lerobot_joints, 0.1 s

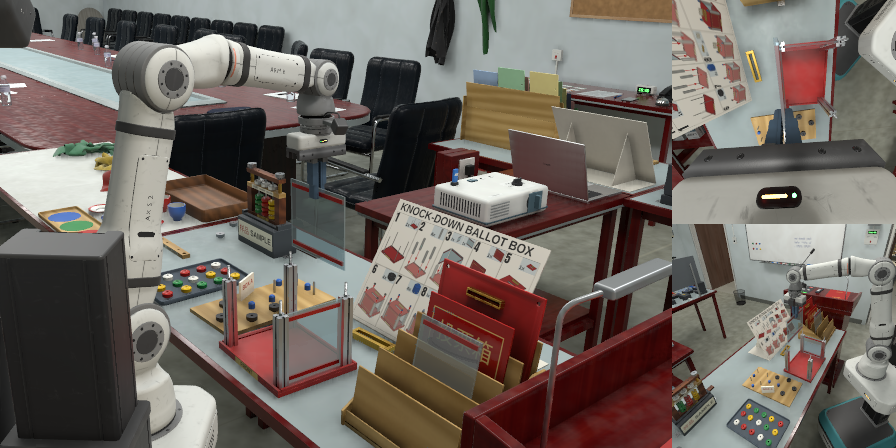R joints 39 7 94 -2 79 104, 412 -289 351, -3 -2 -100, -61 79 0, 3. Torso joints 447. Base. Camera -964 -350 755, 95 1 -32, 2 -100 2
{"j1.pos": 38.5, "j2.pos": 7.0, "j3.pos": 94.3, "j4.pos": -1.8, "j5.pos": 79.2, "j6.pos": 104.3, "grip.pos": 3, "t1.pos": 446.9, "forward.pos": 0.0, "left.pos": 0.0, "turn_left.pos": 0.0}

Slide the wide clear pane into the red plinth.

{"j1.pos": 38.5, "j2.pos": 7.1, "j3.pos": 95.4, "j4.pos": -1.7, "j5.pos": 77.9, "j6.pos": 104.3, "grip.pos": 0, "t1.pos": 446.9, "forward.pos": 0.1, "left.pos": 0.0, "turn_left.pos": 0.0}
